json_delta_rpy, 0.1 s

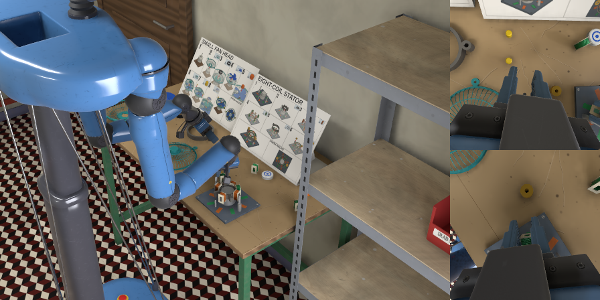R 472 -38 74, 19 47 -86, 92 -39 0, 21. L 550 120 116, 54 -11 -83, -20 -98 0, 26. Base. Camera -591 -1430 1403, 50 65 -57, 79 -61 0

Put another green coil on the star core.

{"right": {"position": {"x": -0.7, "y": -1.8, "z": -1.3}, "grip": 0.00}}
